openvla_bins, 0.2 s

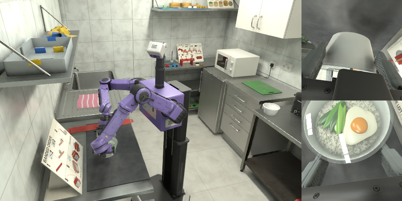R -290 256 1431, 8 97 -23, -99 5 -13, 94. L -275 312 1317, -6 39 92, -100 4 -9, 94. Base. Camera 986, 1 -90 -44

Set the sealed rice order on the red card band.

137 129 122 128 148 136 255 127 128 122 128 145 137 255 128 128 128
